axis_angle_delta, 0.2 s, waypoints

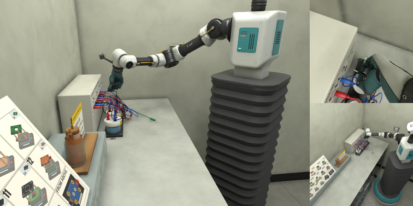R 389 -648 145, 48 3 -88, -66 -64 -39, 1, tips 18 35 107, 18 56 109, 7 45 62, -10 43 56, -22 42 51. Base. Camera 1128 412 512, -69 -65 -33, -69 73 0

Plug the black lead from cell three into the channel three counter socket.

position: 0.7 -0.8 0.2; rotation: 0.10 0.22 0.97 8.8; gripper: 0.0; thumb: 0.1 1.3 -0.7; index: 0.3 -1.2 -0.8; middle: 0.0 0.0 0.1; ring: 0.0 -0.1 0.1; little: 0.0 0.0 0.0
base: 0.0 0.0 0.0
